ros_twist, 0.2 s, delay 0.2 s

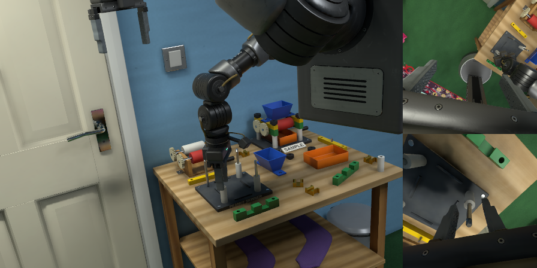R 501 16 79, 0 0 -100, -50 87 0, 42. L 556 226 518, 0 0 -100, 0 -100 0, 110. Base. Camera -236 743 611, 70 -63 -34, -70 -71 -12

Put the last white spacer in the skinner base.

right_twist: {linear: {x: -0.071, y: -0.115, z: 0.103}, angular: {x: -0.03, y: 0.06, z: 0.08}}
right_gripper: {position: 0.042}
left_twist: {linear: {x: 0.000, y: 0.000, z: 0.000}, angular: {x: 0.00, y: 0.00, z: 0.00}}
left_gripper: {position: 0.110}
cmd_vel: {linear: {x: 0.000, y: 0.000}, angular: {z: 0.00}}
